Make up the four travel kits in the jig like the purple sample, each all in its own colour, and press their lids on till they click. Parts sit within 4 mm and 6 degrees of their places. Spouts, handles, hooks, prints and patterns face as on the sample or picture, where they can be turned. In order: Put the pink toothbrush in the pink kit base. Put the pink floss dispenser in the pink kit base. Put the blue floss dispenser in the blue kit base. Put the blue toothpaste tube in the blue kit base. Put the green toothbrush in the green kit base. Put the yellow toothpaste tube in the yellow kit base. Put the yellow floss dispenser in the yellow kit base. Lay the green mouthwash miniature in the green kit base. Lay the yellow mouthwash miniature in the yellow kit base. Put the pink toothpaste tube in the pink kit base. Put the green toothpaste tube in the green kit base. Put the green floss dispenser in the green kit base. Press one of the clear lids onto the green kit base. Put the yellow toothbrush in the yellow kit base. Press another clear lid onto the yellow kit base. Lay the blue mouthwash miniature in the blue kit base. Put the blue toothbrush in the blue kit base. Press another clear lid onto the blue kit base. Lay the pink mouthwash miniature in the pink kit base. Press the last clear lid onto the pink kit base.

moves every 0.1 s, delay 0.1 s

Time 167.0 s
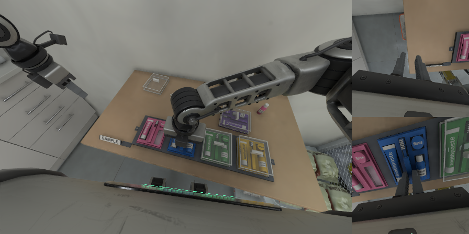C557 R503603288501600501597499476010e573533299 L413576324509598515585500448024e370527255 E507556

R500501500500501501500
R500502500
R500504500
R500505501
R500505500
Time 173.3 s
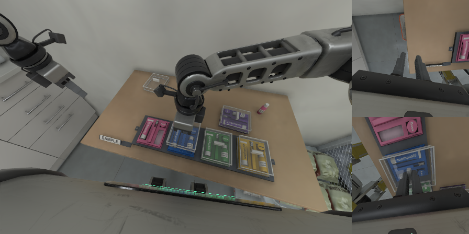C557 R505593294500600500525500597008e576526298 L413576324509598515585500448024e369527255 E507556

hold
hold
R500504500
R500508500
R500510500
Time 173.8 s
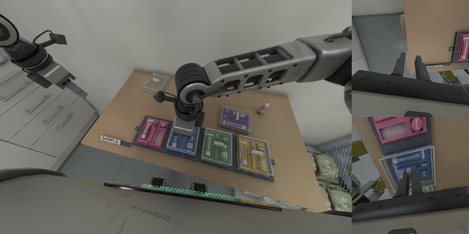C557 R505595294500600500525500597008e576527298 L413576324509598515585500448024e369527255 E507556

R500509500
R499508500
R500507500
R500506500
R500505500
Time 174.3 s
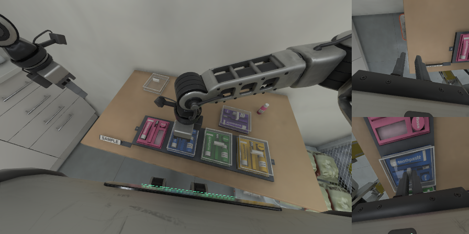C557 R505600294500600500525500597008e575530298 L413576324509598515585500448024e369527255 E507556

R500503500
R500502500
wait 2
R500503500
R500505500
R500506500
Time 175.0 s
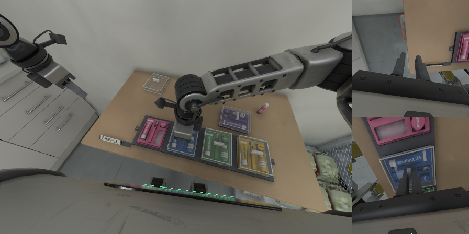C557 R505600294500600500525500597008e575530298 L413576324509598515585500448024e369527255 E507556

R500507500
hold
hold
R500504500
R500501500500500500513
R500500500
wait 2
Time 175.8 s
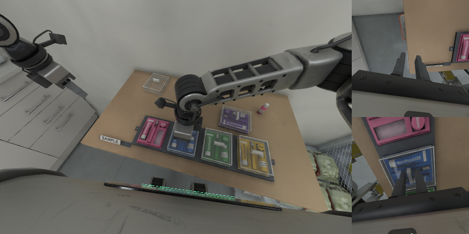C557 R505600294500600500525500597021e575530298 L413576324509598515585500448024e369527255 E507556

R500499500
R500494500
R501487501500499500500
R508479503501495500500
R519474506503490499512
R535479511506483498500
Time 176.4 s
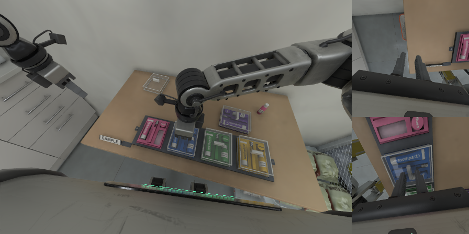C557 R509592295500600502517498598033e580525297 L413576324509598515585500448024e370527255 E507556

R549488515508477497500
R556496517510473495500
R557499518511470493500
R557500518511468491500
R557500518510467489500
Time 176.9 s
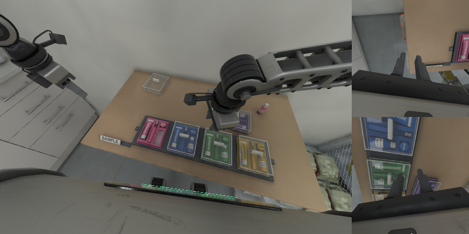C557 R534589303503598519473482595033e604520281 L413576324509598515585500448024e369527255 E507556

R556500518510466488500
R556500518511466486500e534499451
R557500518510468485500e529501449
R557500518509470484500e525504448
R557500518509472484500e520507448
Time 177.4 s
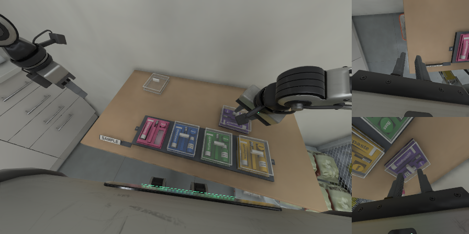C557 R564588313508591541421481558033e622520254 L413576324509598515585500448024e369526255 E507556

R556500517508474484500
R550502515506479486500
R541504513505485488500
R527506509503490492500
R514508504502494495500
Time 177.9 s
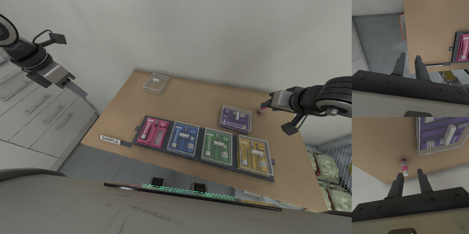C557 R590590321510583555402498522033e627525236 L413576324509598515585500448024e369527255 E507556

R505506501
hold
hold
hold
R500505503
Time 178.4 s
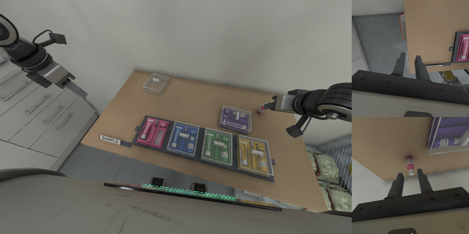C557 R592592322511582557402500519033e627525235 L413576324509598515585500448024e369527255 E507556

R501511505
R501516507
R501518507
R501518507
R501516506
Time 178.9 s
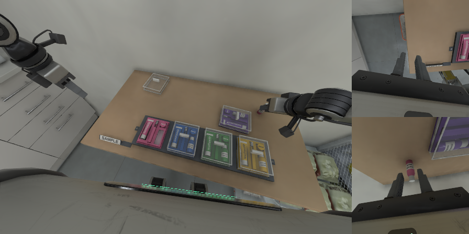C557 R593601325511582557402500519033e626526241 L413576324509598515585500448024e369527255 E507556

R501512505500501500500
R501507503
R501503501
hold
hold
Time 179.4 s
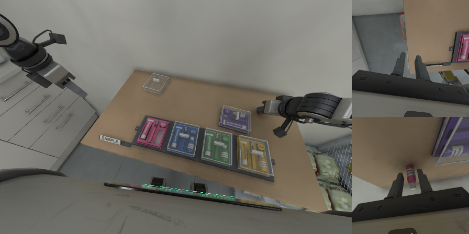C557 R593603326511582556402500519033e626527244 L413576324509598515585500448024e369527255 E507556

R499500500500500500484
hold
R500500500
hold
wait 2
R500493500
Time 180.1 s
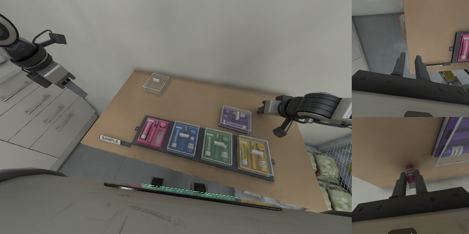C557 R593603326511582556402500519020e626527244 L413576324509598515585500448024e369527255 E507556

R499485500499500500500
R492474498496500501500
R482467495492500502500
R464470490487500504500
R449480486482500505500
